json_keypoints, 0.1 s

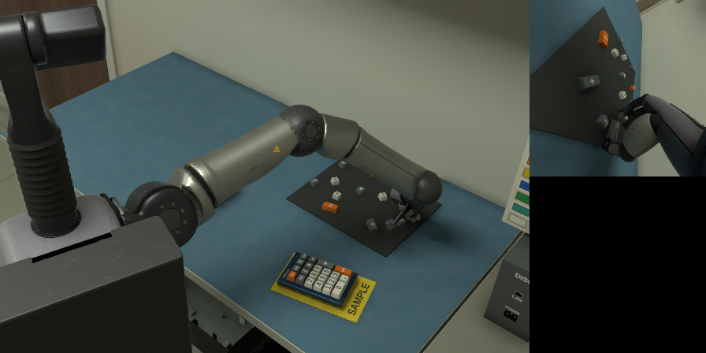R 103 -728 825, -4 -34 -94, 99 -12 0, 8, tips 15 25 90, 15 54 92, 5 36 62, -8 33 55. Base. Camera -682 65 1787, 68 -38 -62, -48 -88 1
{"arm": {"points": [108.2, -687.2, 937.8, 89.3, -726.2, 825.1, 117.1, -729.6, 825.1], "thumb": [14.5, 24.5, 90.4], "index": [14.6, 54.1, 91.9], "middle": [5.4, 36.2, 61.9], "ring": [-8.1, 33.4, 54.9]}, "base": [0.0, 0.0, 0.000]}

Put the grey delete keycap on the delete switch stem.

{"arm": {"points": [109.4, -681.2, 924.9, 90.5, -720.2, 812.1, 118.4, -723.6, 812.1], "thumb": [14.9, 24.7, 90.4], "index": [14.6, 54.5, 91.9], "middle": [5.4, 36.4, 61.7], "ring": [-8.1, 33.4, 55.1]}}
